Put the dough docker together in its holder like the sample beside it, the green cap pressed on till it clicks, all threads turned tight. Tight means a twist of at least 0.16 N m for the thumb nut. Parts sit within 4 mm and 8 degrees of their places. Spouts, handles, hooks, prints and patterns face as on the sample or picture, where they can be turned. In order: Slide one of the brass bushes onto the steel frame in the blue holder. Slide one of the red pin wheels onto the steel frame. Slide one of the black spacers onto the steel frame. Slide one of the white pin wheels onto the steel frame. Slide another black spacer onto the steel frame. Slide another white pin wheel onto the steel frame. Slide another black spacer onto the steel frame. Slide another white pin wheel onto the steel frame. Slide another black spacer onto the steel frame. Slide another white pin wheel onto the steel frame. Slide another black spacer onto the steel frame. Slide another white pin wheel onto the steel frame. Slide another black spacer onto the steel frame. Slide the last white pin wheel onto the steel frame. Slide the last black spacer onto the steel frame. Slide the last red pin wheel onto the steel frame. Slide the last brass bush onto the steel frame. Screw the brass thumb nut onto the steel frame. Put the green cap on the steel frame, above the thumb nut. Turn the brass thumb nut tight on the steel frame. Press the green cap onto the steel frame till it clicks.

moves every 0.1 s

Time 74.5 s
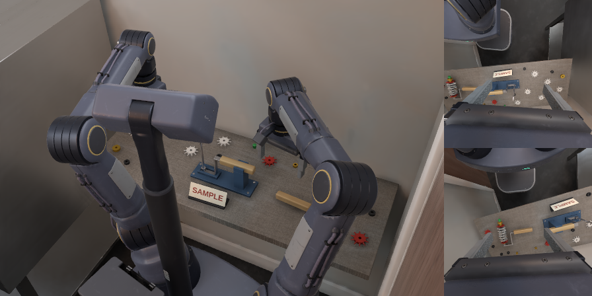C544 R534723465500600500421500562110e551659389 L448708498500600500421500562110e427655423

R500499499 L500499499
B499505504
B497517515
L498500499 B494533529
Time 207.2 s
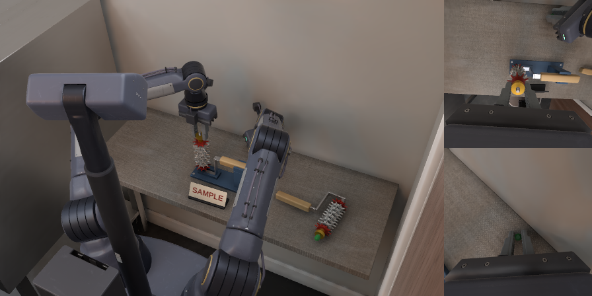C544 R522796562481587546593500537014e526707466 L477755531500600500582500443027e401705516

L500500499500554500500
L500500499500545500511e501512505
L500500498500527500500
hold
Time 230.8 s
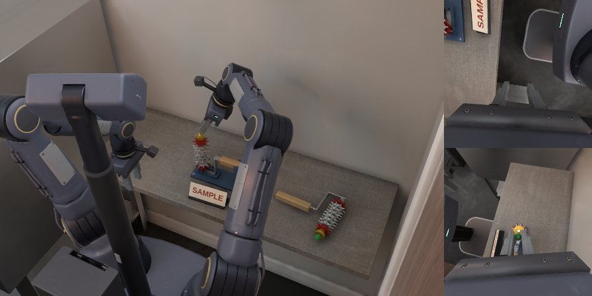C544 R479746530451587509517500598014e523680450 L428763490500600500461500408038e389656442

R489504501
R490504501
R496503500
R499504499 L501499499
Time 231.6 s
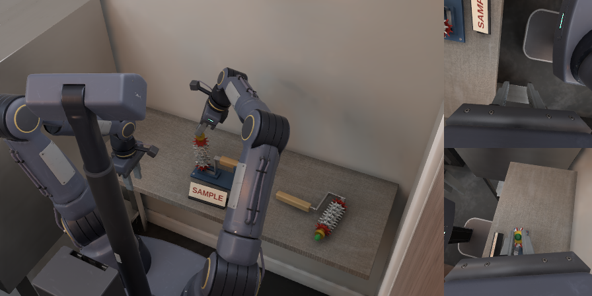C544 R476750531451587508517500599014e522682452 L428763490500600500461500408038e389656443

hold
hold
R501500499500501500510
hold
hold
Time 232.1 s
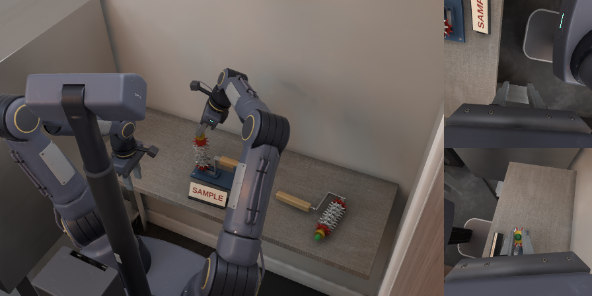C544 R476750531451587509518500598014e522682452 L428763490500600500461500408038e389656443

hold
hold
hold
R500498498500499497500
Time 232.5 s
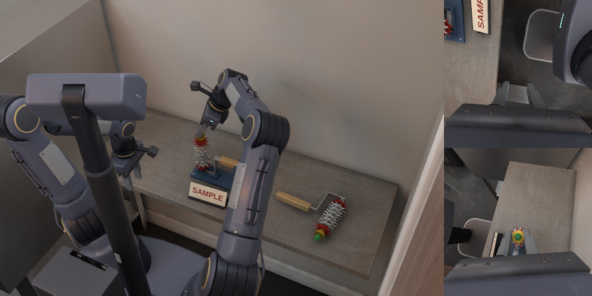C544 R476751531451587509518500598024e522682452 L428763490500600500461500408038e389656443

R500496498499500491500
R501495499498500485500
R501494499497500479500
R502494499497500476500
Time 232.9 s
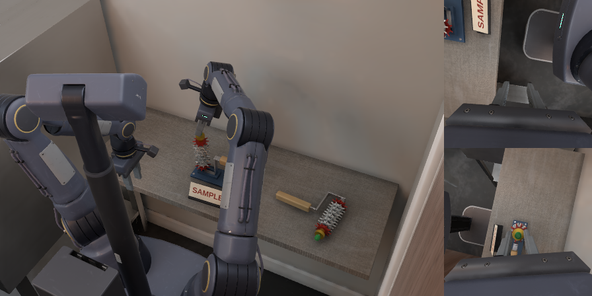C544 R476749531473596505518500598024e513680453 L428763490500600500461500408038e389656442

R502493498497500476500
R503495498497500480500
R502497498498500485500
R501497499499500490476
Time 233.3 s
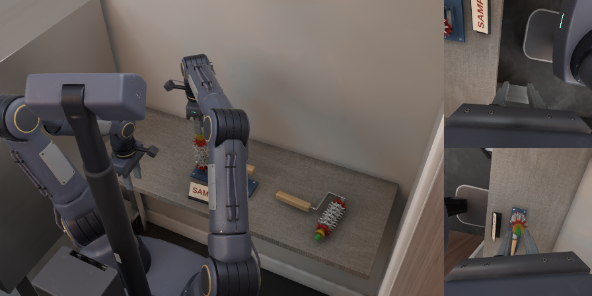C544 R477747531498600500518500598024e500681455 L428763490500600500461500408038e389656443

R501498499
hold
hold
hold
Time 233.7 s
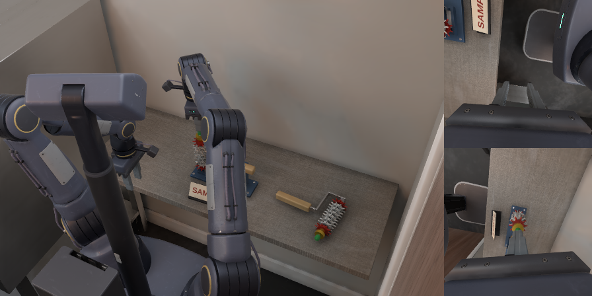C544 R477747531500600500518500598000e498681456 L428763490500600500461500408038e389656443

hold
R501500498
R501503498
R501506499
R500509499
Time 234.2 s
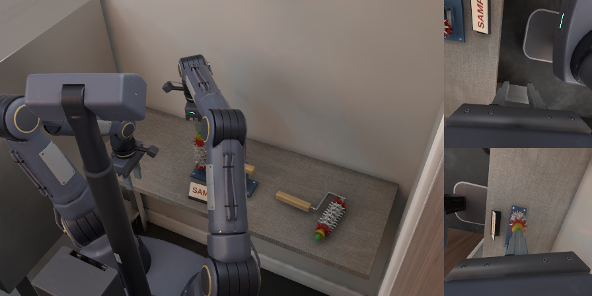C544 R477748531500600500518500598000e499682456 L428763490500600500461500408038e389656443

R500509499
R500513498
R501515498
R501516498
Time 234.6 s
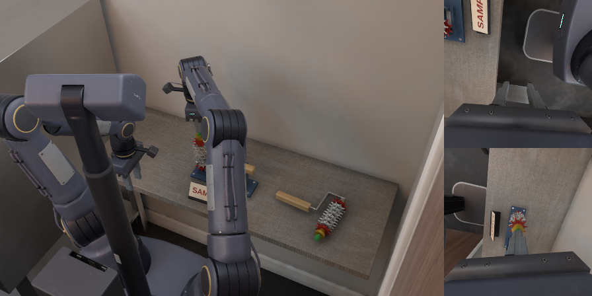C544 R477749531500600501518499598000e499681456 L428763490500600500461500408038e388656443

hold
hold
R501509499
R501501498
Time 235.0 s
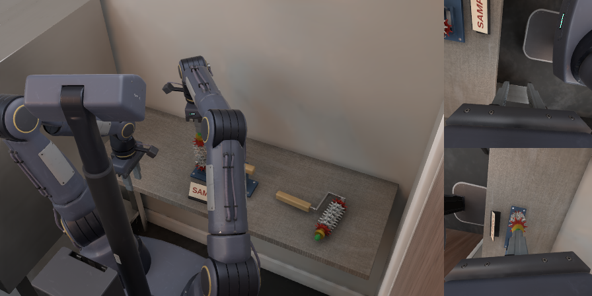C544 R477749531500600501518499598000e499681456 L428763490500600500461500408038e388656443

R501489497
R501474494
R501462484
R501458472500500500540
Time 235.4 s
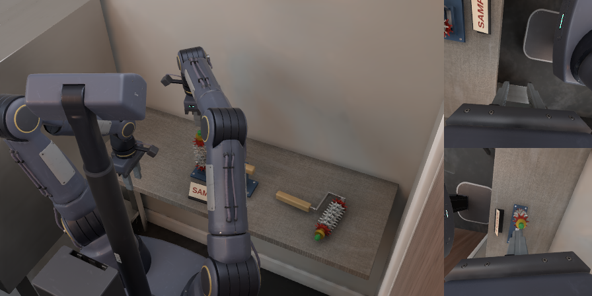C544 R477738527500600500518500598000e499678453 L428763490500600500461500408038e389656442

R502465462500500500500
R503474459
R503486462
R503496469
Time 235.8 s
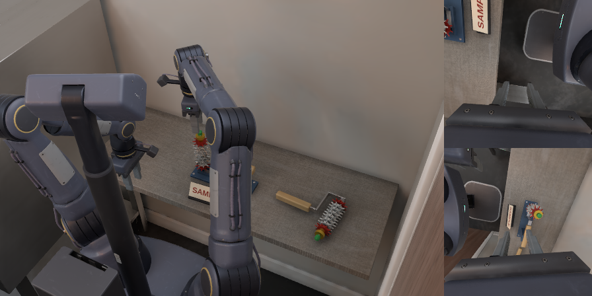C544 R478729512500600500518500598040e503667439 L428763490500600500461500408038e389656443

R502504481
R501506490
R500505497
hold
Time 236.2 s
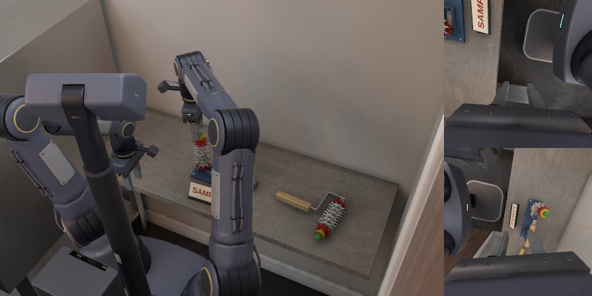C544 R478731508500600500518500598040e504664435 L428763490500600500461500408038e389656443

hold
hold
hold
hold
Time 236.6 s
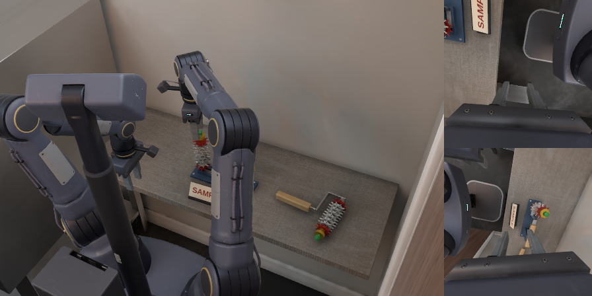C544 R478731508500600500518500598040e504665435 L428763490500600500461500408038e389656443

hold
hold
hold
hold
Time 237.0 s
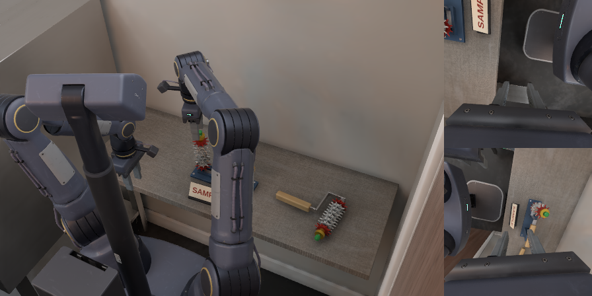C544 R478731508500600500518500598040e504665435 L428763490500600500461500408038e389656443

done
